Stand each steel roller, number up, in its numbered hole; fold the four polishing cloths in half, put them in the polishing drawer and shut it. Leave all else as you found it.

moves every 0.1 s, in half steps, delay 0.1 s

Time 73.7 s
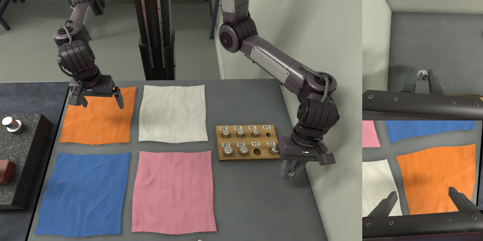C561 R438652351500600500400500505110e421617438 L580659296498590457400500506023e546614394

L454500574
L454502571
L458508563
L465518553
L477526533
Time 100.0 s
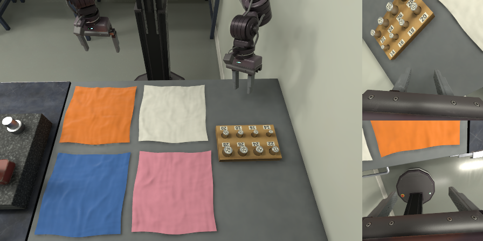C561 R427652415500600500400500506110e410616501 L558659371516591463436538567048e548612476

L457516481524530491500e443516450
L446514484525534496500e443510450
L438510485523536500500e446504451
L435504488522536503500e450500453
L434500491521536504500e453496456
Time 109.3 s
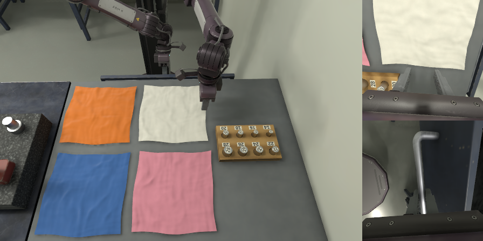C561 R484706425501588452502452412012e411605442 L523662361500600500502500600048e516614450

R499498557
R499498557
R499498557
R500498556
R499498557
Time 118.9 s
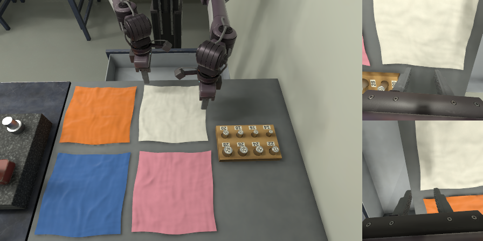C561 R470664392501600497499497400047e431618475 L523662362500600500502500600048e533614450

R477498503 L477498503 B500510500
R480498503 L480498503 B500509500
R484500502 L482498504 B500508500
R487500503 L488498504 B500506500
R492500503 L494498502 B500504500
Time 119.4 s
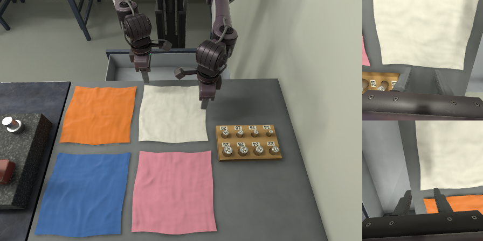C561 R470664392501600497499497400047e435619477 L522662362500600500502500600048e537614449

R495500504 L494498502
hold
R497498502
hold
hold
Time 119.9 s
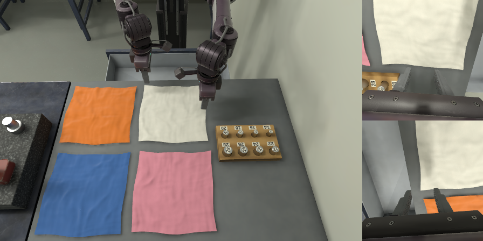C561 R470664392501600497498497400047e436619478 L522662362500600500502500600048e538614449

hold
R499496488
R496496472
R495496455
R496494442503500500500
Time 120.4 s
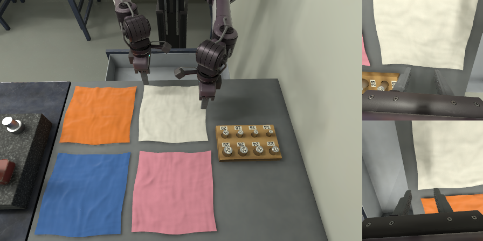C561 R470664389501600497499497400047e437618475 L522661362500600500502500600048e538614449

R495494432
R493494427
R491492431501500502500
R493492439
R494494454
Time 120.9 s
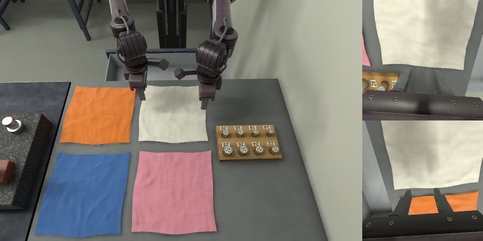C561 R468663372500600499499499400047e441614457 L522662362500600500502500600048e538614449

R497496470
R499496486
R499498498500498500500
hold
hold
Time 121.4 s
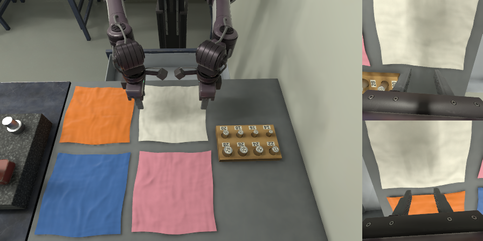C561 R467662362500600500499500400047e442611450 L522662362500600500502500600048e538614449

hold
hold
hold
R500500503
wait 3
R498510501 L500510503500500500510
R498524501500500500503 L500524503500498500507
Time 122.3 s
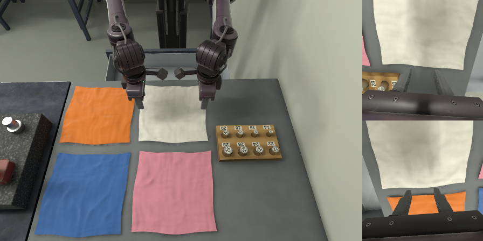C561 R467663363500600500500500400047e442611450 L522661362500600500502500600048e538614449

R500532503 L501534504
R501538502 L501540504500500500504
R500540503 L499542506500498500500
R498538501 L498542504
R498532501 L498536504
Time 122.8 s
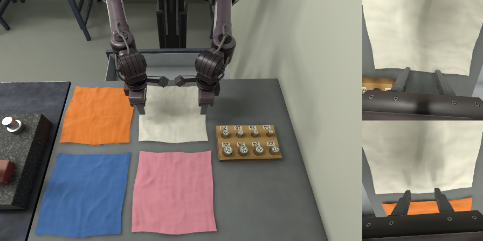C561 R467672362500600501500501400050e442611449 L522671362500600501500499600052e541614449

R498524501499500498500 L500526503
R498514501 L500514503
hold
L500498503
hold
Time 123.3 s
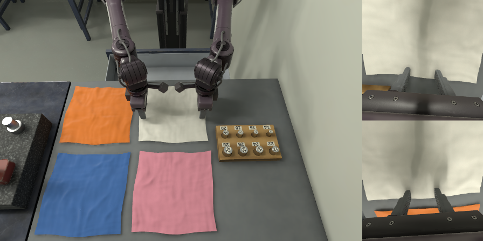C561 R467678362500600500500500400050e441610449 L522678362500600501500499600052e543614449

R500498503
R500502503 L500500503
R500504503 L500502503
R500504503 L500504503
R500504503 L500504503
R500506503 L500504503
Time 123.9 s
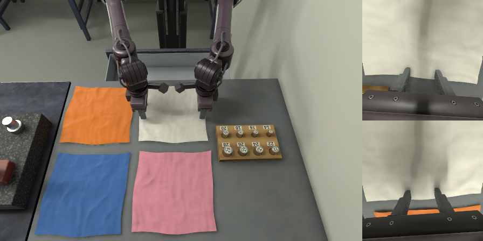C561 R467679362500600500500500400050e441610448 L522679362500600500500500600052e543614449

R498506501 L498504501
L498504501
L498502501500500500497
L498504501
R498504501500500500496 L498504501500500500494
hold
